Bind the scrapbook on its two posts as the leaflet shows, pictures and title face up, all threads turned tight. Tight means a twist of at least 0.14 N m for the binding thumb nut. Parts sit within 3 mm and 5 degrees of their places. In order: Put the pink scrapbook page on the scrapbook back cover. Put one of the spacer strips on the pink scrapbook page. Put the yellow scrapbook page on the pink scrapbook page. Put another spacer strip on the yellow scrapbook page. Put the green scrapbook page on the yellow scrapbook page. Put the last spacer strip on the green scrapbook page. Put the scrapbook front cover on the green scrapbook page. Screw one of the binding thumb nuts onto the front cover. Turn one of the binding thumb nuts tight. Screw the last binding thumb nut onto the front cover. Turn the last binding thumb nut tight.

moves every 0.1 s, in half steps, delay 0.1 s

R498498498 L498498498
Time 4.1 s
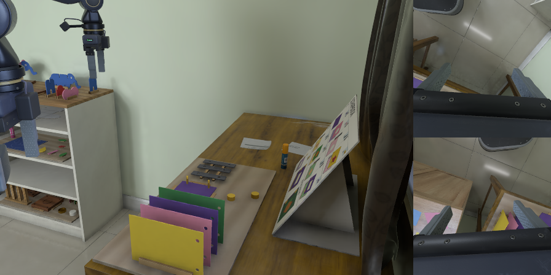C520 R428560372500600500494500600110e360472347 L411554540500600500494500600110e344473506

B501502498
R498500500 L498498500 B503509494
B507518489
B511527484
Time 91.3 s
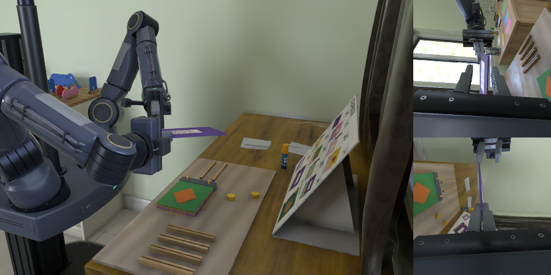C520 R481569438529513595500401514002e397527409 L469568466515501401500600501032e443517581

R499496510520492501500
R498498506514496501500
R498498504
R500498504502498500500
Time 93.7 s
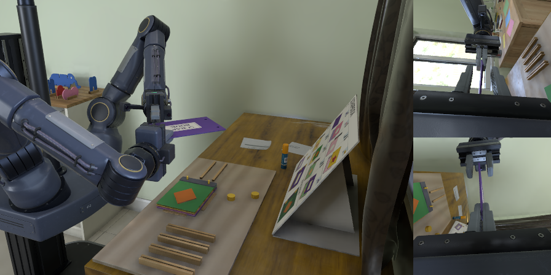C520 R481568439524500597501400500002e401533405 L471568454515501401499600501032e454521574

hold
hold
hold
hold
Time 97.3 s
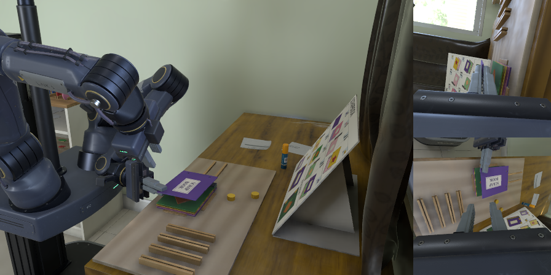C520 R475574417517581557527441576026e395520419 L476612449577498437498600494002e474554512

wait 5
R498498504
hold
hold
hold
L500500500
L498504500
L498506500500498500500
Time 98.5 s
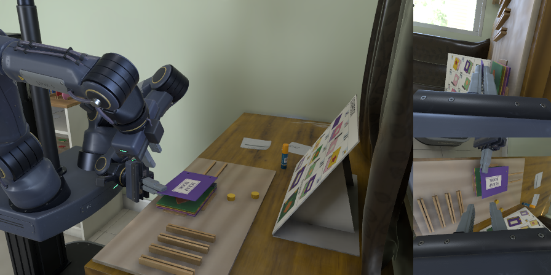C520 R475574417517581557527441576026e395520419 L476612449577498436497600494002e474554512

L498508502
L498508502
L498510502
L500508502
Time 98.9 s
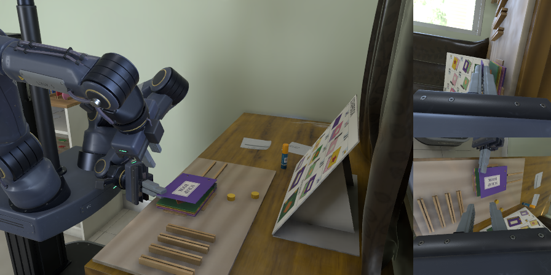C520 R475574417517581557527441576026e395520419 L475614449578498437497600494002e474556511

L500506502
L500504502
L498502502
hold
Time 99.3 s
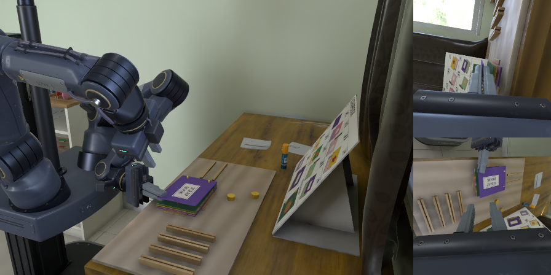C520 R475574417517581557527441576026e395520419 L476616449578498437497600494002e474557510

hold
hold
L498498502500500498510
L500498502500500498506
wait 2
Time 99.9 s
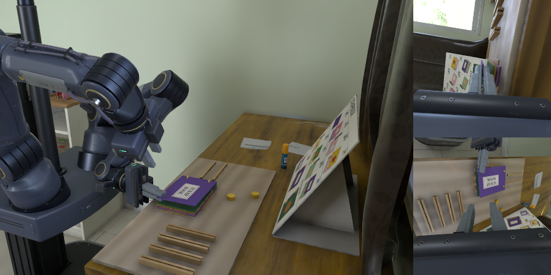C520 R475574417517581557527441576026e395520419 L475616449578497437498600494002e474558510

hold
hold
hold
hold
R505504510496500502510 L494498500
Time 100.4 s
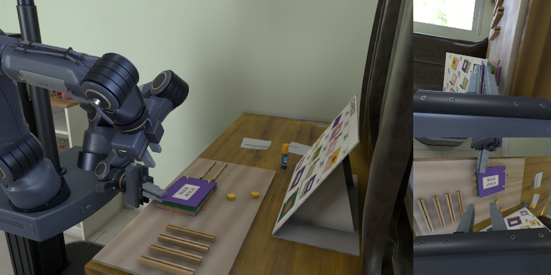C520 R475574417517581557527441576026e395520419 L476616449578497437498600494006e474558510

R513512517494500502500 L490498497
R524522531488500503500 L485498489
R535532542484500505500 L481498483
R546540555480502505500 L477494481500504500500
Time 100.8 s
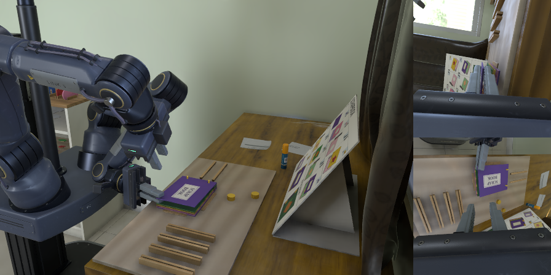C520 R479577421515584552528446580033e397520420 L473616447578497437498600494006e473558508

R552546561478502505500 L475488482502508500500
R552546563476502508500 L477476485506514498500
R552546561476502508500 L483464489508520497500
R554548563476502506500 L488450493512528495500
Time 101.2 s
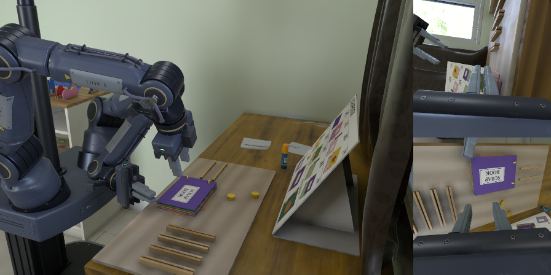C520 R490587434511592537532461586036e406521424 L469612443573499431499600497006e471556507

R552546561476502506500 L490444497515530491500
R552546563476500506500 L492440503517530487500
R554546563476500506500 L495442508521528487500
R552546561476502506500 L501450520525524484500
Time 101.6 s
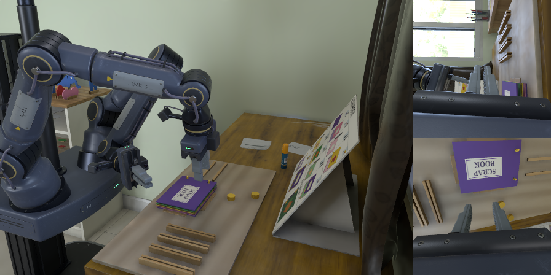C520 R502598446506598521534478592036e419524433 L467601443557503418506600508006e469540521

R550544557476502506500 L510462531527518484500
R545540553480502505500 L517476543529514486500
R539534548482502505500 L523486553533512486500
R526524532488500503500 L528492560535508486500
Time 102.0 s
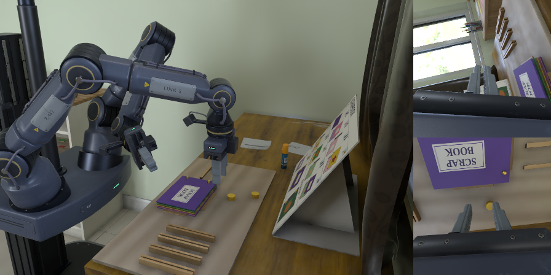C520 R513607458501600505536495593036e434532446 L470594450547515413519595527006e462525543

R517516521492500501500 L530494564535506488500
R506506508496500500500 L532496566535506490500
R500500504 L534496568535506490500
L537496572538504492500
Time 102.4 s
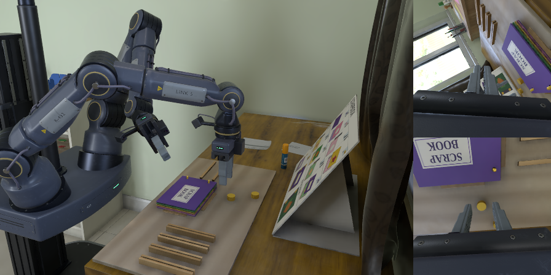C520 R516610462500600500536500593036e440537452 L477593464545533417529582548006e449516562

L535496572538504494500
L537496574538504496500
L537496578538504498500
L537494578538504502500
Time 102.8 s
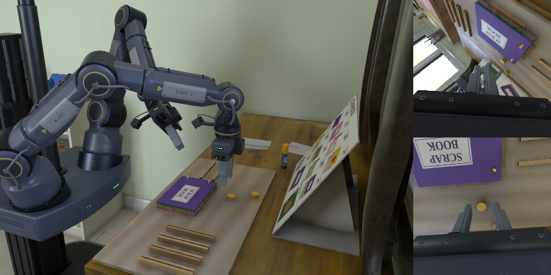C520 R516610462500600500536500593036e440537452 L485592480544552427535565567006e433512575

L535496576538504504500
L535496578539504508500
L533496578539504510500
L533496576537506512500
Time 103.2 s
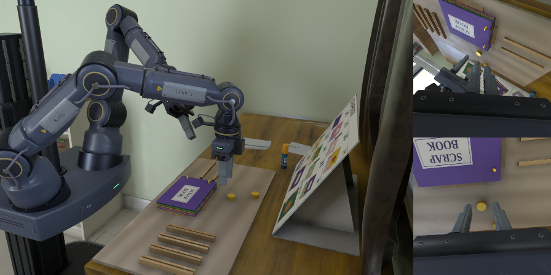C520 R516610462500600500536500593036e440537452 L493591496540572443536546581006e424512581

L531496572535506514500
L529496570535506516500
L526496566535506518500e523498483
L524496565533504520500
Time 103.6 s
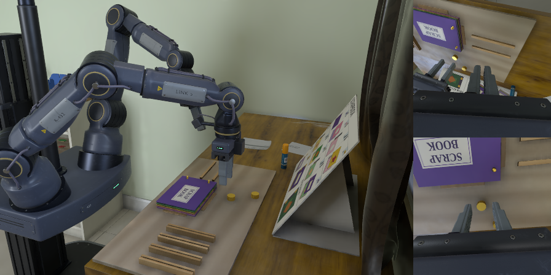C520 R516610462500600500536500593036e440537452 L500590511529587461536527589006e425512581

L522496563533504520500
L522496561531504520500
L522494559529504522500
L519494553527502522500
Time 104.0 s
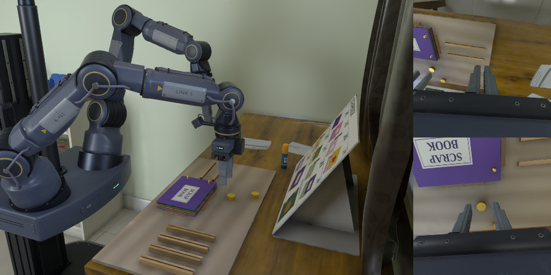C520 R516610462500600500536500593036e440537452 L505589525514597482536511592006e431512576

L515494547525502520500
L510496533519502515500
L505496522511500509500
L501498510506500504500
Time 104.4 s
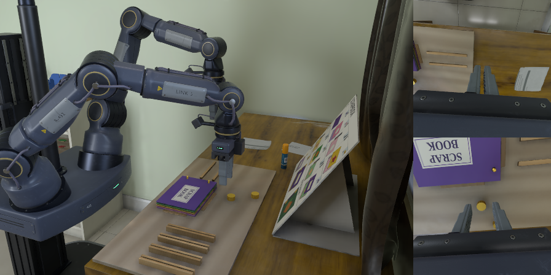C520 R516610462500600500536500593036e440537452 L509589534501600498537502593006e439513571

hold
hold
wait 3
R498498496 L498498498
L498498496
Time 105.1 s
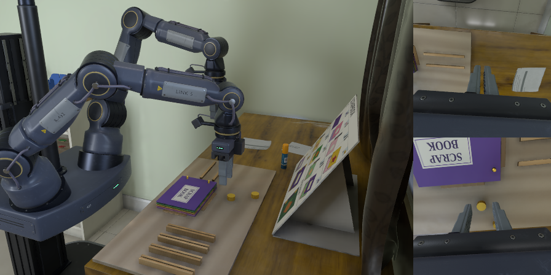C520 R516610462500600500536500593036e440537452 L509589535500600500537500593006e441513570

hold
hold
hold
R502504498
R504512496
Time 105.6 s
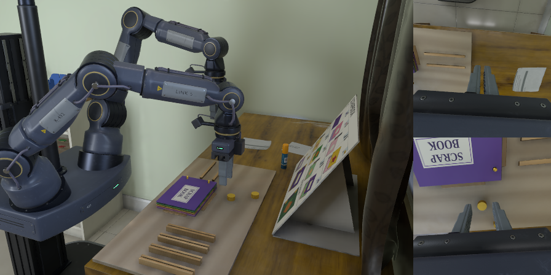C520 R516610462500600500536500593036e439537452 L509589534500600500537500593006e441513570

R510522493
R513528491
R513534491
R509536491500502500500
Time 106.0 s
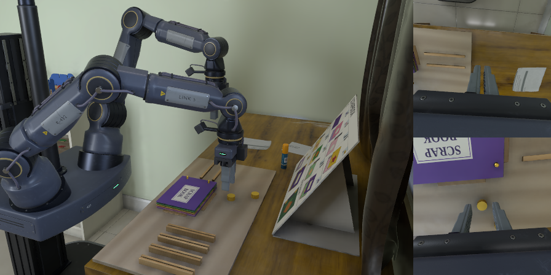C520 R518614461500600500536500593036e442540452 L509589534500600500537500593006e441513570

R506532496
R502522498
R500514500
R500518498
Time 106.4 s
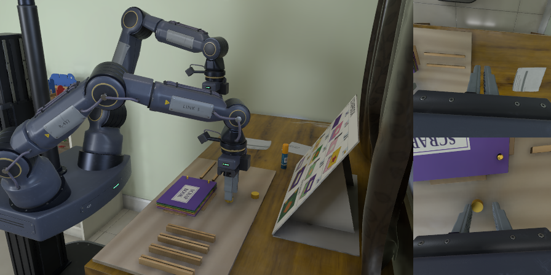C520 R520620460500600500537500593036e444543452 L509588534500600500537500593006e441513570

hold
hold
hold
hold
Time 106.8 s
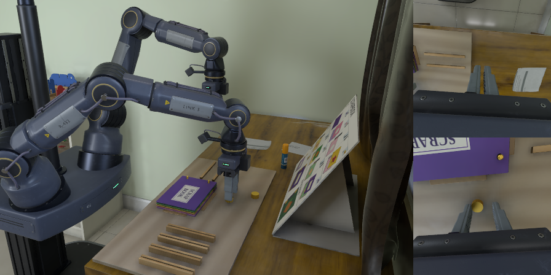C520 R520620460499600499537501593036e445543452 L509589534500600500537500593006e441513570

R498512500
R498504498
R498494496 L498498500
R496484494502498498500
R492482493504498498500
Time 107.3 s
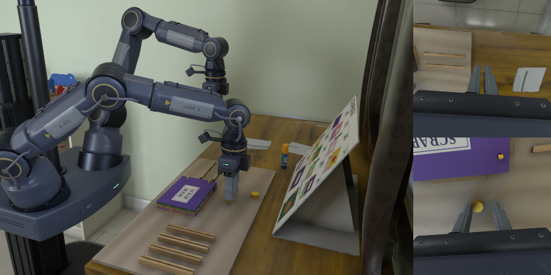C520 R520620459499600499537501593036e445543452 L509589534500600500537500593006e441513570

R489486491
R494492492
hold
hold
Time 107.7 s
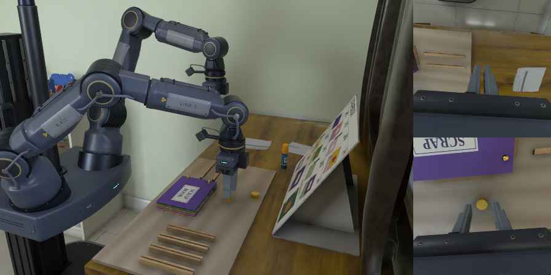C520 R519617458500600501536499593036e443541450 L509588534500600500537500593006e441513570

hold
R498502498
R496504498
R496510500498500498500
R498514500
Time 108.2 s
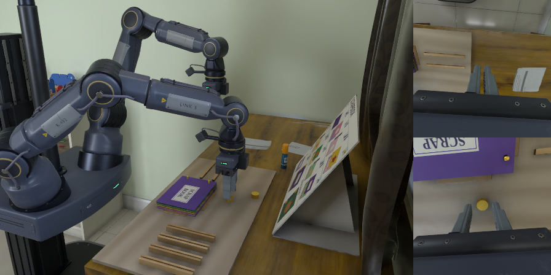C520 R519618457500600501536499593036e443541450 L509589534500600500537500593006e441513570

R498516500
R498516498
R498512498
R498508500
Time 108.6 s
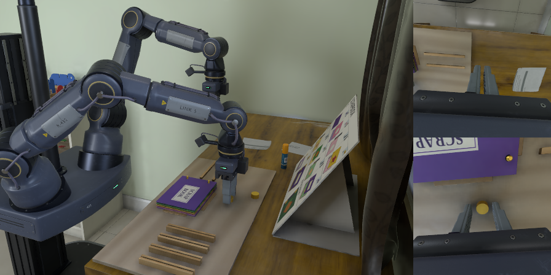C520 R519622458501600500536500593036e443541450 L509589534500600500537500593006e441513570

R498502500
hold
hold
R498498500500500500464
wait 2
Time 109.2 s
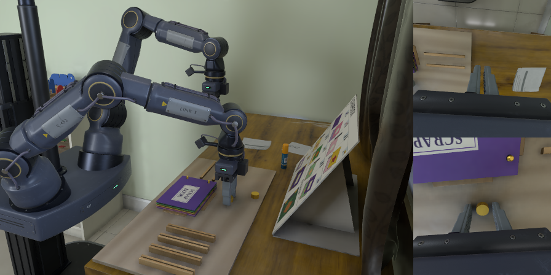C520 R519623458501600500536500593036e443542450 L509589534500600500537500593006e441513570

hold
hold
hold
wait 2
R498494498
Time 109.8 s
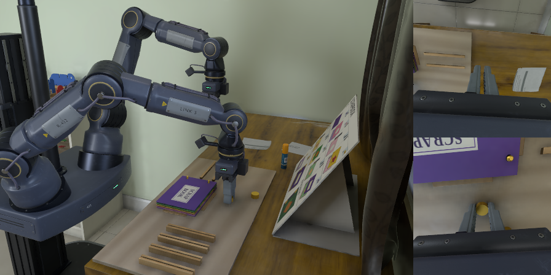C520 R519623458501600500536500593021e443542450 L509589534500600500537500593006e441513570

R498488498
R498472500
R496460504
R489452513
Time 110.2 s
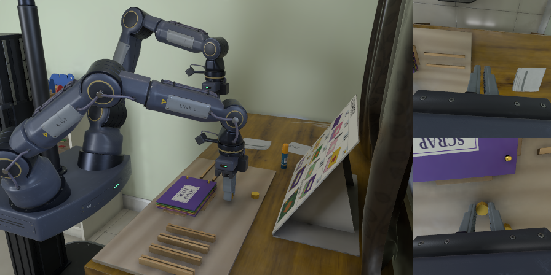C520 R519619458501600500536500593021e443541450 L509589534500600500537500593006e441513570

R479454523
R470464540500502502500
R463478550
R463494552
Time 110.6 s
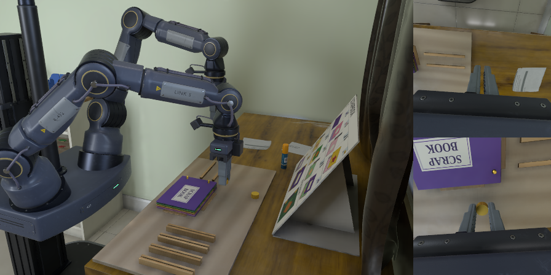C520 R514611464500600500537500593021e439536452 L509589534500600500537500593006e441513570

R469504542
R478508527
R487504513
R494502504
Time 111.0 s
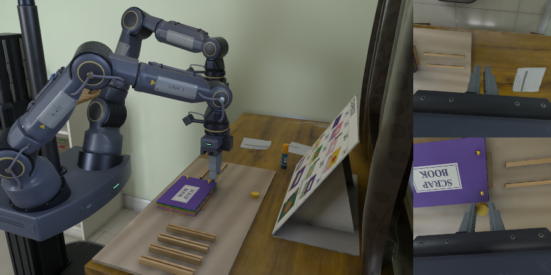C520 R509612472500600500537500593021e435532455 L509589535500600500537500593006e441513570

hold
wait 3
R496500500
R494502500
R492502503
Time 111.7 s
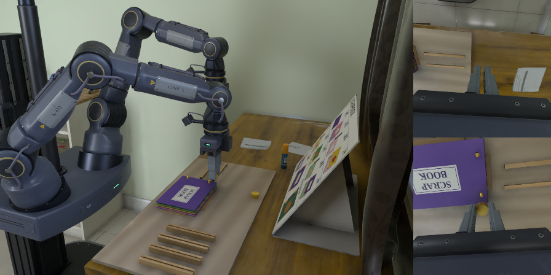C520 R509612472500600500537500593021e435531455 L509589534500600500537500593006e441513570

R490502503
R488504503
R488504503
R488504503
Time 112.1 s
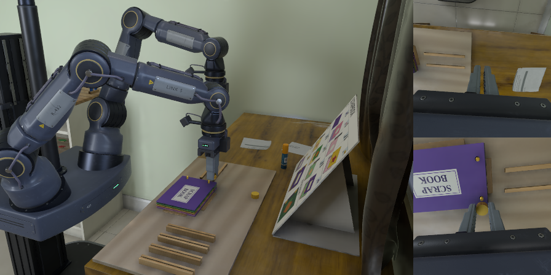C520 R507613473500600500537500593021e434531455 L509589534500600500537500593006e441513570

R490504503
R490506503
R494506502
R496506500
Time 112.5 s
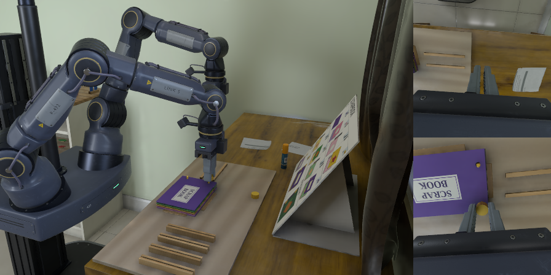C520 R505615474500600500537500593021e433530455 L509589534500600500537500593006e441513570

R496508500
R496506500
R498504500
R498502498
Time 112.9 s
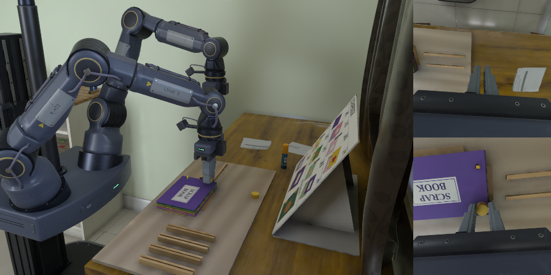C520 R505616474500600500537500593021e434530455 L509589534500600500537500593006e441513570

R498502498
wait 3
R498502498500544500500
R500502498500588500500
R500502498500606500500
